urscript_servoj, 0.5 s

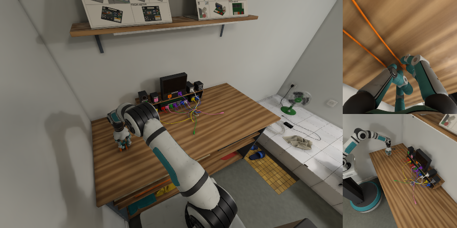R joints -20 58 71 2 54 -164, 661 231 28, -7 0 -100, -100 -6 7, 35, tips 0 28 100, 16 -5 147, 14 19 147, -14 20 147, -15 -5 147. Torso joints 683. Base. Camera 19 155 835, 67 -30 -68, -41 -91 0
servoj([-0.3566, 1.0081, 1.2450, 0.0287, 0.9487, -2.8599])
rq_move(199)
set_thumb([0.000, 0.028, 0.100])
set_index([0.016, -0.005, 0.147])
set_middle([0.014, 0.019, 0.147])
set_ring([-0.014, 0.020, 0.147])
set_little([-0.015, -0.005, 0.147])
set_torso([0.683])
set_base([0.000, 0.000, 0.0000])

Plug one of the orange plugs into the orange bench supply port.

servoj([-0.3604, 0.9920, 1.3050, 0.0177, 0.8597, -2.8507])
set_middle([0.014, 0.020, 0.147])
set_little([-0.016, -0.005, 0.147])
set_base([0.000, 0.000, 0.0001])
